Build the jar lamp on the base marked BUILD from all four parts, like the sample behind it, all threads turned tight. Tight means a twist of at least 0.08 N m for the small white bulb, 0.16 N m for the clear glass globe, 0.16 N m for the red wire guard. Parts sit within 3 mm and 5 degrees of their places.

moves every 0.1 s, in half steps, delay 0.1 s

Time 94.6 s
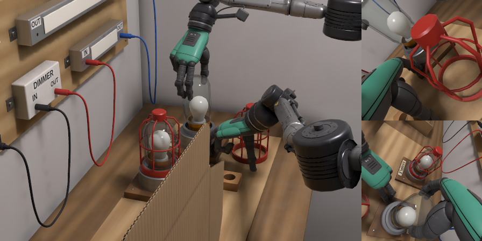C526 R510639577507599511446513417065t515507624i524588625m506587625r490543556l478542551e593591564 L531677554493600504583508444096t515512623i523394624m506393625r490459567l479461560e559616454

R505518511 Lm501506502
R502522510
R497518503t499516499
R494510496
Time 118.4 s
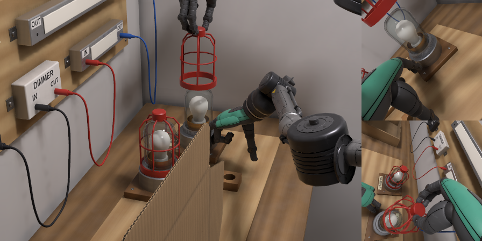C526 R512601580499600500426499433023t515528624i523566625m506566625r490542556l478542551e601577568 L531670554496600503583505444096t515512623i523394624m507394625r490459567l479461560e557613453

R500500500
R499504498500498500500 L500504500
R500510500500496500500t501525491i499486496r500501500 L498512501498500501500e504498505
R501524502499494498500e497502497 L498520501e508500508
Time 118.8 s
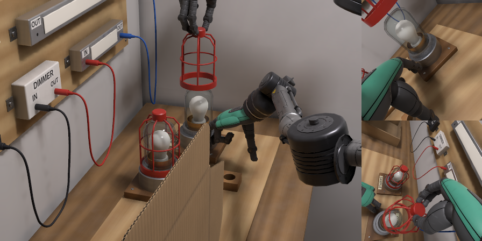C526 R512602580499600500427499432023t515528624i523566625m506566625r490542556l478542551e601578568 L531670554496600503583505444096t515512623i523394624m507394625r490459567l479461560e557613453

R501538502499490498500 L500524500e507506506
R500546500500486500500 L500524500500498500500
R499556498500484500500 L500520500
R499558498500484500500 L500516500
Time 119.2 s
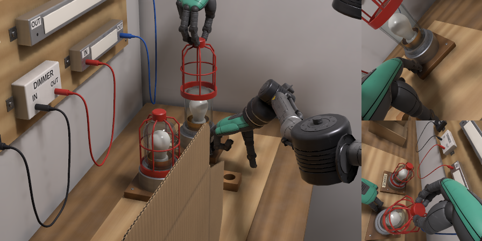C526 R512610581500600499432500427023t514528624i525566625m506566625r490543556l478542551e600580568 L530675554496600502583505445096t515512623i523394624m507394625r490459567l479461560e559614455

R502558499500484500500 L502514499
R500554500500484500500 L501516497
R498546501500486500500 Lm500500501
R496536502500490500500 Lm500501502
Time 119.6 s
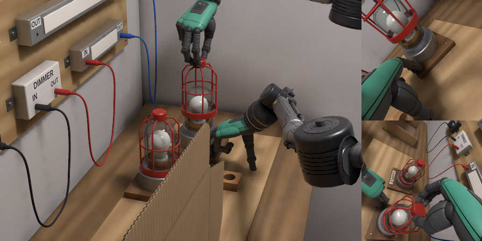C526 R513622580500600499441500419023t514528624i525566625m506566625r490543556l478542551e597586567 L531677554494600503583507445096t515512623i523394624m506393624r490459567l479461560e560615455

R497524503500494500500
R499514503500496500500 Lm501501502
Lm501500502
hold
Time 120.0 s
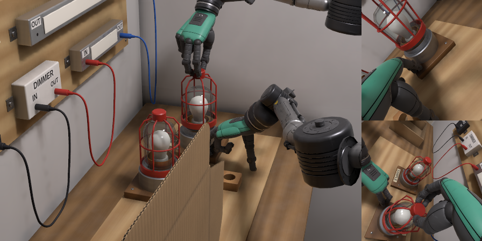C526 R513628580500600500446500416023t514528624i525566625m506567625r490543556l478542551e595588565 L531677554493600504583508445096t515512623i523394624m506393624r490459567l479461560e559615455

hold
Rt503525491
R496502502
R495502504 Lm502501502
R495502504
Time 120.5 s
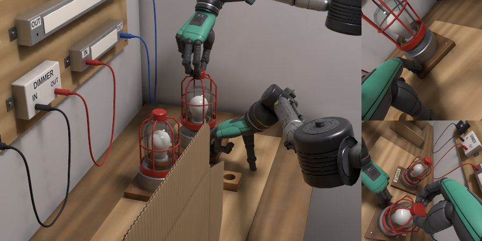C526 R513628580500600500446500416023t514528624i525566625m506566625r490543556l478542551e595588565 L531676554493600504583508445096t515512623i523394624m506393625r490459567l479461560e559615455

hold
hold
R492504497504500498500
R488508488508500494500 Lm501500501
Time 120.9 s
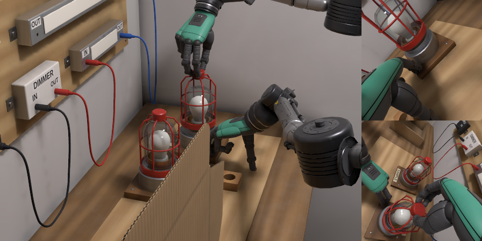C526 R512628580500600500446500416023t514528624i525566625m506566625r490543556l478542551e594588565 L530676554493600504583508445096t515512623i523394624m506394626r490459567l479461560e559615455

R490510487508500494500
R493510494t504525491i497486496
R497508503 Lm501500500
R501506506500500500500
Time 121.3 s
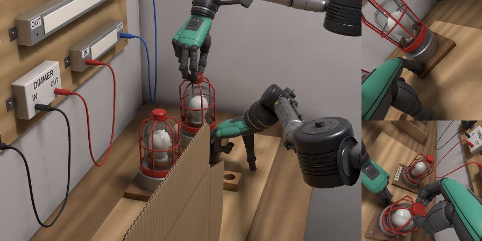C526 R511630578503600505446506416023t515528624i524566625m506566625r490543556l478542551e594588564 L530676554493600504583508445096t515512623i523394624m506394626r490459567l479461560e559615455

R501504508
R502504510
R502504510496500502500
R502508510494500502500
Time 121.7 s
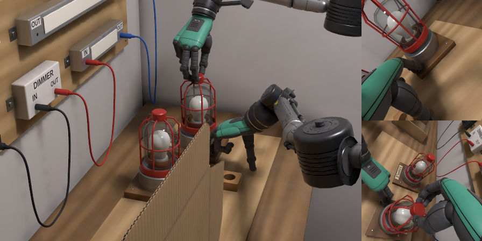C526 R512631579503600504446505416023t515528624i524566625m506566625r490543556l478542551e594589564 L530677554493600504583508445096t515512623i523394624m506394625r490459567l479461560e559615455

R501512508493500503500
R501514506494504502500
R498510505498528501500e547504539
R498510505500554500500e583502560
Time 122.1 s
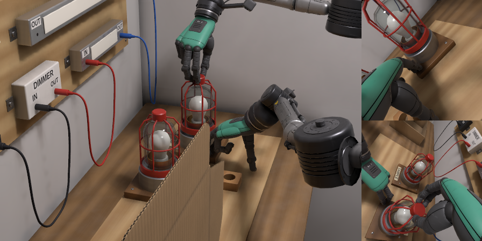C526 R512632580500600500445500416023t515528624i524566625m506566625r490543556l478542551e595590566 L530677554493600504583508445096t515512623i523394624m506393625r490459567l479461560e559615455

R500510504498578501500e599500562 Lm501502502
R500510504498592501500e593492549
R499510503500596500500
R499510503500592500500
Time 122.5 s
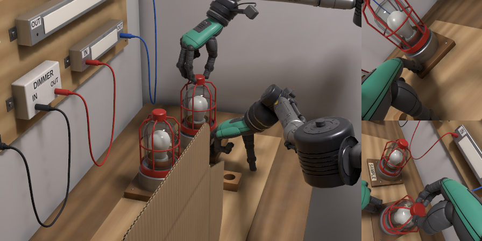C526 R512632580500600500410500455023t515528624i524566625m506566625r490543556l478542551e614589577 L530676554493600504583508445096t515512623i523394624m507393625r490459567l479461560e560615455

R499508503498590501500
R499508503497592499500 Lm501503501
R499508503499594498500e491478495
R499508503499600498500e468476486
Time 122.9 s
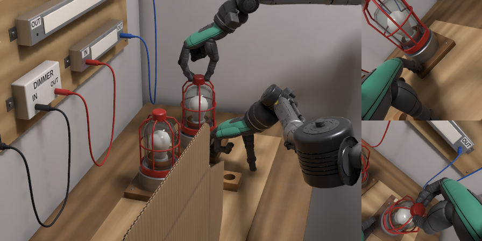C526 R512632580500600499405500531023t515528624i524566625m506566625r490543556l478542551e621585580 L530676554493600504583508445096t515512623i523394624m507393625r490459567l479461560e559615455

R497508503499606498500e448480476
R497508503501608497500e431484466 Lm500503502
R499508503501608497500e420488456
R500508504501608497500e413492444
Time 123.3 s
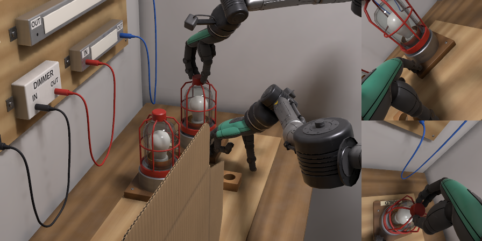C526 R512632580499600499445500584023t515528624i524566625m506566625r490543556l478542551e611581575 L530677554493600504583508445096t515512623i523394624m507393625r490459567l479461560e559615455

R500508504501608497500
R500508504501608497500
R499510503499600498500t501517495i499491497m500492497 Lm500504501
R499510503499580498500t500504499i500498499m500498499
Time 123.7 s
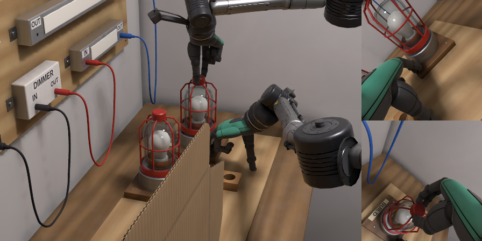C526 R512632580499600500531500595023t515527624i524565625m506565625r490543556l478542551e592581562 L530676554493600504583508445096t515512623i523394624m507393625r490459567l479461560e559615455

R499508503501556497500t501500500i500501500m500501500
R499508503501530497500t501499500i500502500m500502500
Rt501499500i500503500m500502500
Rt501499500i500503500m500503500
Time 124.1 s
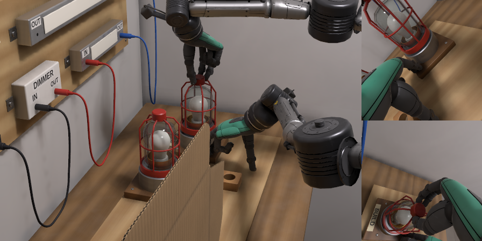C526 R512633580500600500561500579028t515524624i524567625m506567625r490543556l478542551e581585548 L530677554493600504583508445096t515512623i523394624m506393625r490459567l479461560e559615455

Rt500494500i500507501m500507501r500499502l500499501
R498502501t500493500r500500504l501497503
Rt500495500i500504500r500499504l500499504
Rt500499500r500498506l500499503
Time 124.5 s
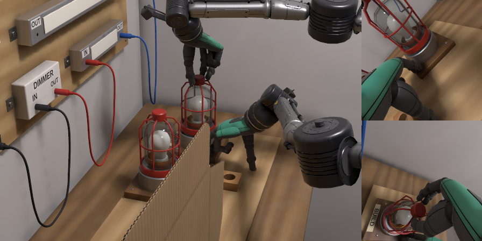C526 R512633580500600501561499579040t515519624i524574626m506574625r490542559l478540553e581585547 L530677554493600504583508445096t515512623i523394624m506393625r490459567l479461560e559615455

R499500503500494500500r500498505l501499506
R499494503500468500500r500499504 Lm500504502
R499490503498440501500e557470571
R500492504498414501500r500500502e575470583
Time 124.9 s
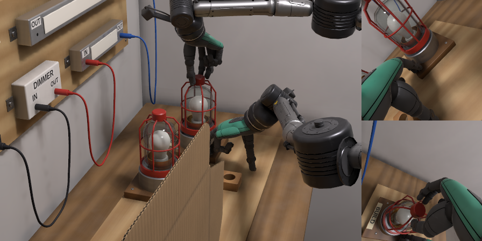C526 R512632580500600501547499588041t515518624i524574625m506574625r490540565l479539559e584584552 L530676554493600504583508445096t515512623i523394624m506393625r490459567l479461560e559615455

R499498503500394500500r500500501e591480585
R498500501500386500500
R498500501498386501500 L499514498m501505502
R498502501498388501500e589510555
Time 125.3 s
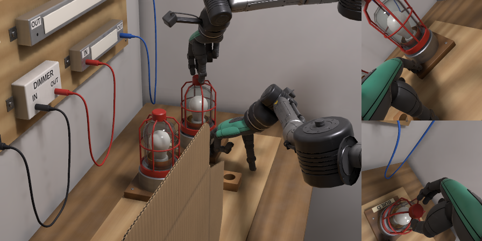C526 R512631580500600500471500596041t515519624i524574625m506574625r490540566l479539559e602580569 L530676554493600504583508445096t515512623i523394624m506393625r490459567l479461560e559615455

R498500501500388500500
R496498502500392500500
R497502503498398501500
R495500504498404501500e522518510
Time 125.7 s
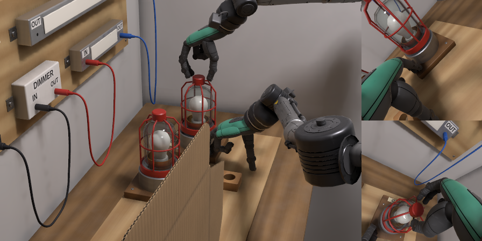C526 R512631580501600500410501544041t515519624i524574625m506574625r490540566l479539559e618583578 L530676554493600504583508445096t515512623i523394624m506393626r490459567l479461560e560615455

R496500506498408501500
R495502504498410501500
R495502504498408501500
R495508504498406501500t500502500i500498500m500498500
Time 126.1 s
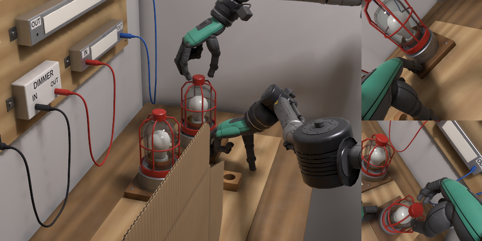C526 R512631580501600500403501476041t515519624i524574625m506574625r490540566l479539559e618587579 L530676555493600504583508445096t515512623i523394624m506394626r490459567l479461560e559615455

R496508502499418503500t500508500i500492500m500492500 Lm501504501
R496508500501440502500t500512500i500488500m500488500
R498506501500488500500t500511500i500492500m500493500
R499504503499540498500t500498500i499500500
